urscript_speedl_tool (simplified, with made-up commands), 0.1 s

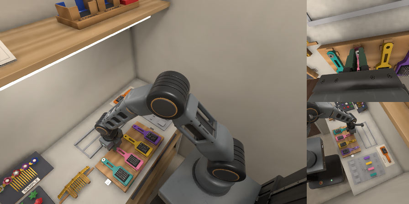R -189 700 356, -1 100 0, 56 0 83, 9. Base. Camera 759, 0 73 68, 100 -1 0

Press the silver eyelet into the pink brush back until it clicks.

speedl(in_tool([0.000, 0.000, 0.000, 0.00, 0.00, 0.00]), a=5)
rq_move(235)
set_base([0.000, 0.000, 0.00])
